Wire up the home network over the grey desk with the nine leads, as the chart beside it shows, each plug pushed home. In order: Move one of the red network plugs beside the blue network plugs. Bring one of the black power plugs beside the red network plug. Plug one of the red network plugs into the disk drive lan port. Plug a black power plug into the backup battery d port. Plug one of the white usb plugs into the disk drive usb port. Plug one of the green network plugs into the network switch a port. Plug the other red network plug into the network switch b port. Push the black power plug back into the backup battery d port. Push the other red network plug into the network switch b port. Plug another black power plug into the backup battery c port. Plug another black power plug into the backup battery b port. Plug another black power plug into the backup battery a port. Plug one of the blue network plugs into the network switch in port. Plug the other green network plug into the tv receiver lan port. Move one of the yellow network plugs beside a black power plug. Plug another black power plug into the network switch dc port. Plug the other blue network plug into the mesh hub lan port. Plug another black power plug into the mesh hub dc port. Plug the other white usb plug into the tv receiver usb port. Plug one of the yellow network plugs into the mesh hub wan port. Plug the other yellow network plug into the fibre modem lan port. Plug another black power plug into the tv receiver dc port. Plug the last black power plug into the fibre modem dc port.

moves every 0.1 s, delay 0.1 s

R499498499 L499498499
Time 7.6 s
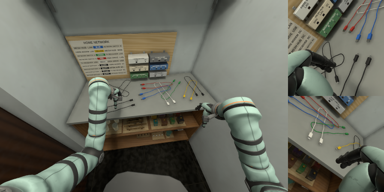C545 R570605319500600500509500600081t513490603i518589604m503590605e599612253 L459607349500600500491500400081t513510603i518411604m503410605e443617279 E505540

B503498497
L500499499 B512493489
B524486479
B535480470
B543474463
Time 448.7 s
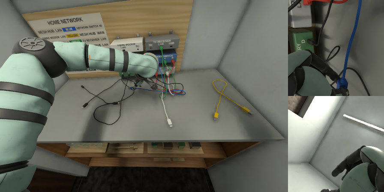C545 R533439301449464578470423444016t513520604i512560605m506536563e586539272 L477585355435576494477472407001t513471604i513451605m505464557e436520307 E517527

L498488507487514500500m500500498
L499488507487515502500
L499488506487515503500
L498489506487515505500m500499498
L499488505488516506500
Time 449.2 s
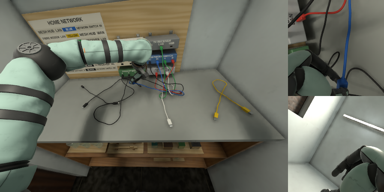C545 R533439301449464578470423444016t513520604i512560605m506536563e586539272 L477579359431572493454449427001t513471604i513451605m505464554e433522307 E517527

L499488504488517507500
L499488503488517508500
L499487502489517510500
L499487501490517511500
L499487500491517512500
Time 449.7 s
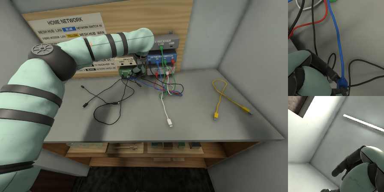C545 R533439301449464578470423444016t513520604i512560605m506536563e586539272 L476572362419559503445427459002t513471604i513451605m505463553e439524308 E517527

L499487500492518513500
L499487500494518513500
L498487500495518514500
L498487499495519515500
L498488499496520515500
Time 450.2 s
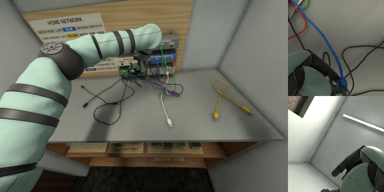C545 R533439301449464578470423444016t513520604i512560605m506536563e586539272 L475565364412539526457411488002t513471604i513451605m505463553e445523308 E517527

L498490500498520515500
L497491501500519515500
L496494503501520516500
L496498504502520516500
L496502507503519514500
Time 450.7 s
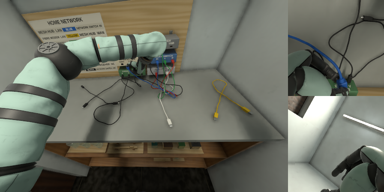C545 R533439301449463578470423444016t513520604i512560605m506536563e586539272 L474561366420514559484401501002t513471604i513451605m505463553e444523308 E517527

L496505511503518512500
L497509515502511508500
L499513516501504504500
L500513515
L500510511
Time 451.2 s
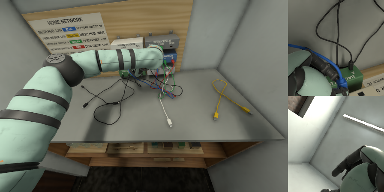C545 R533439301449464578470423444016t513520604i512560605m506536563e586539272 L473566375434500575500400500002t513471604i513451605m505463553e441530310 E517527

L500505505
hold
hold
L500498498500501499500
hold
